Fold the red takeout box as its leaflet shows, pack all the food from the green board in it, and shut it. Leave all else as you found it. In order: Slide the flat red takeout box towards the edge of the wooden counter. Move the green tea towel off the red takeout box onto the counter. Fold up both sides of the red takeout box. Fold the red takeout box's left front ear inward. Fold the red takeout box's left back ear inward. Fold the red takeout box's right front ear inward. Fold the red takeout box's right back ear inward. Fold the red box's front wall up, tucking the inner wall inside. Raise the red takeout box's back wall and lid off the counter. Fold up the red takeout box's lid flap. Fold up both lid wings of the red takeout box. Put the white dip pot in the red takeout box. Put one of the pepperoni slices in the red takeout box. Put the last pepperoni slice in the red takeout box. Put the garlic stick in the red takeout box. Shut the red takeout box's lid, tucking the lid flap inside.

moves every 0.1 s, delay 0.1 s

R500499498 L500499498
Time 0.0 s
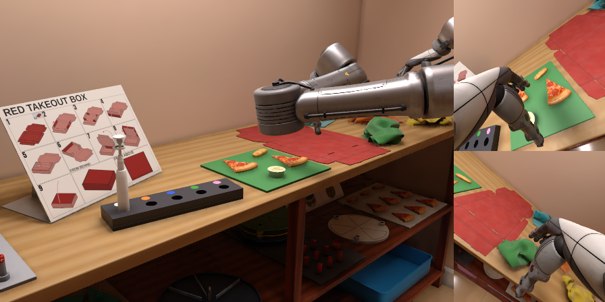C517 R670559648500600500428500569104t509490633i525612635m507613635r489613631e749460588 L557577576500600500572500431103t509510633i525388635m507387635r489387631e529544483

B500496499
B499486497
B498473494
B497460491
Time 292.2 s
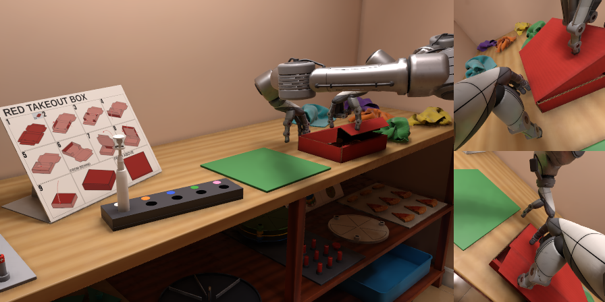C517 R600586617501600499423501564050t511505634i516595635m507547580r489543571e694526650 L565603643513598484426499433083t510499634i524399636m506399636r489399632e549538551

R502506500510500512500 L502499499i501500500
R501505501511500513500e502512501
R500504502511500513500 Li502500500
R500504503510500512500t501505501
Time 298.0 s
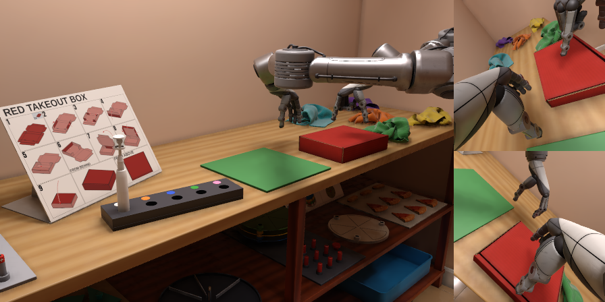C517 R608580628503600498421503561068t509494634i517608636m507547580r489543571e707520656 L557585639507600493443498418083t510499634i525399636m506399636r489399632e544526537

R522483530502499501500e531489511 L494471485504486504500
R522482529502499502500e533488510 L494470485504486504500
R521483527501498502500 L495473486504487504500
R514490517 L498483491502492503500
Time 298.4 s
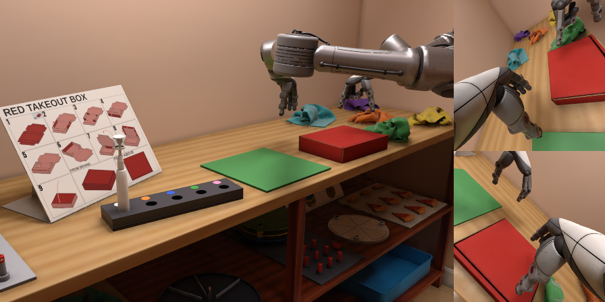C517 R617572641500600500420500559068t509494634i517608636m507547580r489543571e721515661 L554573633501600500461500408083t510499634i525399636m506399636r489399632e543517523

hold
L500500500
hold
hold
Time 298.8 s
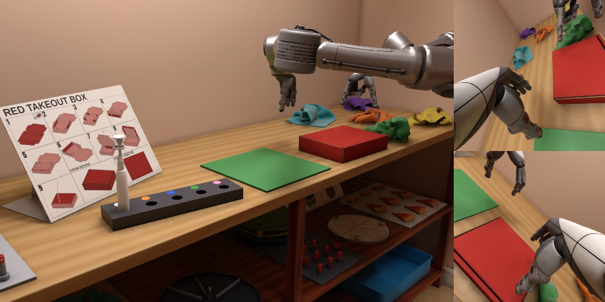C517 R618572643500600500419500559068t509494634i517608636m507547580r489543571e723515661 L553572633500600500463500407083t510499634i525399636m506399636r489399632e544516522

R503498499
R504497499 L503498499
L503498500
hold
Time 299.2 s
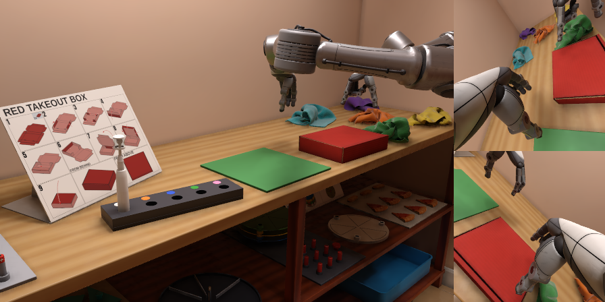C517 R619571643500600500419500559068t509494634i517608636m507547580r489543571e723514661 L554571633500600500463500407083t510499634i525399636m506399636r489399632e544516522

hold
L501499499
hold
hold
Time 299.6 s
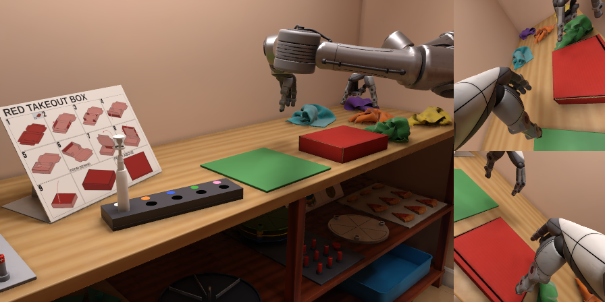C517 R619571643500600500419500559068t509494634i517608636m507547580r489543571e723514661 L553572633500600500463500407083t510499634i525399636m506399636r489399632e544516522

hold
hold
hold
hold
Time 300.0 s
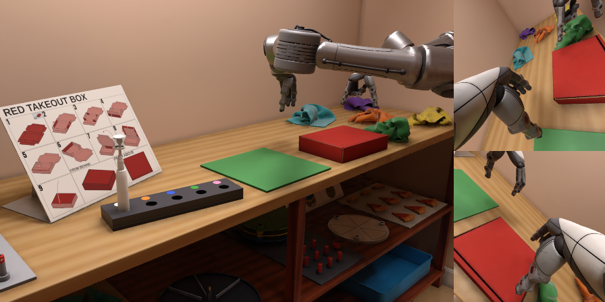C517 R619571643500600500419500559068t509494634i517608636m507547580r489543571e723514661 L553572633500600500463500407083t510499634i525399636m506399636r489399632e544516522

done
